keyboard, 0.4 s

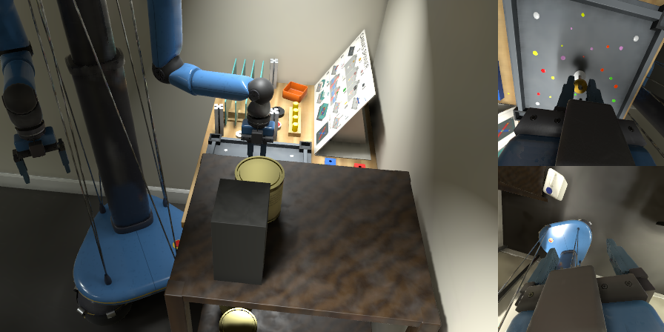R -529 880 894, 6 99 -13, -91 0 -41, 94. L 45 944 1034, -2 98 -17, -99 0 10, 26. Base. Camera 1043, 2 69 73, 100 -2 0

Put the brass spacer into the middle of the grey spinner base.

L> f40 x9
